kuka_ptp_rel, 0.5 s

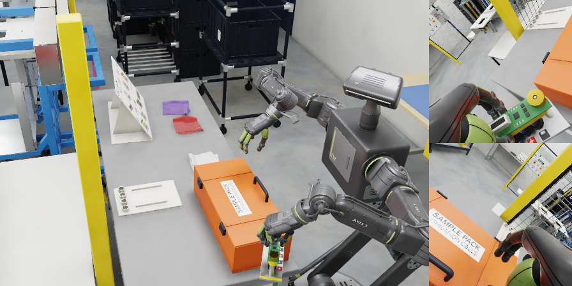R joints 104 52 -76 138 70 -90 76, 392 -135 262, 14 2 -99, 98 16 14, 42, tips 15 18 124, 23 75 126, 6 75 125, -10 40 66, -22 39 59. L joints 116 76 -96 105 97 -70 8, 469 339 260, 0 0 -100, -91 40 0, 26, tips 16 -29 124, 24 -70 126, 7 -69 125, -10 -43 56, -22 -42 51. Torso joints 418. Base. Camera 906 1255 1257, -21 -81 -55, -97 23 3

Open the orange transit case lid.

R: PTP_REL {A1 -0.02, A2 0.10, A3 0.02, A4 0.03, A5 0.01, A6 0.05, A7 -0.06}
R: GRIP(42.0)
L: PTP_REL {A1 0.02, A2 -0.04, A3 0.01, A4 0.04, A5 -0.03, A6 -0.02, A7 0.08}
L: GRIP(11.0)
SET_base({forward -9.7, left 16.1, turn_left 0.00})
